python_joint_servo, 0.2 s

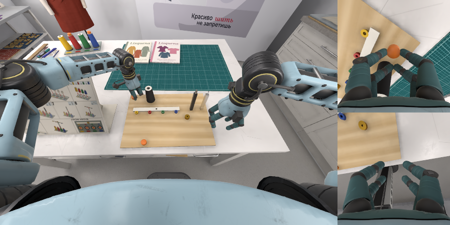R joints 100 67 -92 138 -80 93 -10, 323 -200 179, -2 0 -100, -15 -99 0, 37, tips 18 -26 131, 19 26 131, -19 26 131, -19 -27 131. L joints 94 32 -109 75 -83 74 75, 559 185 68, 1 0 -100, 84 55 1, 23, tips 18 19 131, 19 -20 131, -19 -7 127, -19 7 127. Torso joints 723. Base. Head 0 57. Camera 123 -1 560, 54 0 -84, 0 -100 0
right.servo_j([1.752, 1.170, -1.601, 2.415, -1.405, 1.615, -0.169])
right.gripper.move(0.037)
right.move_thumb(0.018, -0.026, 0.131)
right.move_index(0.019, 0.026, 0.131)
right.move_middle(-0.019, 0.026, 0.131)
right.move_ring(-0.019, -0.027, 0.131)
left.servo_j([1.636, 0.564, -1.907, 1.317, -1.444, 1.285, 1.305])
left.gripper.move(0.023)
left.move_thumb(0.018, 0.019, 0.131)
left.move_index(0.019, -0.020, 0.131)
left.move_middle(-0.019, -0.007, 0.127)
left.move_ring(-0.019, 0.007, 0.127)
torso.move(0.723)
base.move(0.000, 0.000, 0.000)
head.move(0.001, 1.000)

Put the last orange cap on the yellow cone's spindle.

right.servo_j([1.696, 0.884, -1.618, 2.389, -1.461, 1.539, 0.094])
right.move_thumb(0.018, -0.027, 0.132)
right.move_middle(-0.019, 0.027, 0.131)
left.servo_j([1.763, 0.592, -1.848, 1.350, -1.381, 1.436, 1.302])
left.gripper.move(0.007)
left.move_thumb(0.018, 0.011, 0.129)
left.move_index(0.019, -0.006, 0.127)
left.move_middle(-0.019, -0.006, 0.127)
left.move_ring(-0.019, 0.006, 0.127)
